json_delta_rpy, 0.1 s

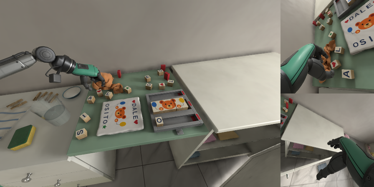R 353 -408 312, 0 0 -100, 100 0 0, 96, tips 15 -12 123, 21 106 124, 4 106 125, -13 107 122, -28 104 102. L 535 351 61, 14 11 -98, -63 77 0, 29, tips 15 -16 124, 15 -75 126, 6 -44 74, -10 -40 66, -21 -39 60. Base. Head 15 28. Camera 212 23 377, 68 22 -69, 24 -97 -7

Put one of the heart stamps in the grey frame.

{"left": {"position": {"x": -0.8, "y": -0.3, "z": -3.1}, "grip": 0.24, "thumb": {"thumb_x": 0.0, "thumb_y": -1.6, "thumb_z": 0.0}, "index": {"index_x": 0.0, "index_y": 1.1, "index_z": 0.0}}}
